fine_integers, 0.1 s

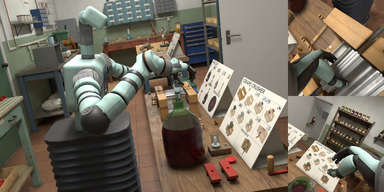R 447 -271 1121, 31 40 -86, 93 8 37, 26, tips 13 20 105, 20 59 105, 5 58 106. L 473 385 870, -1 62 -79, -1 79 62, 63, tips 13 -1 104, 20 -77 105, 5 -76 105. Base. Camera 274 -1403 1409, 0 96 -27, 99 -4 -15
44674,-27132,112117,-19483,-22906,-8180,2611,1300,1993,10455,2004,5883,10538,535,5844,10572,47309,38490,87004,210,-29597,-10220,6251,1265,-134,10417,1975,-7655,10531,489,-7635,10531,0,0,0

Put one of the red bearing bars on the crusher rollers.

45566,-28285,109966,-19529,-22702,-7784,4767,1297,767,10456,2005,7115,10539,535,7125,10573,47390,36956,88990,210,-29604,-10224,6223,1257,-173,10420,1971,-7675,10529,487,-7624,10535,12,-24,-2
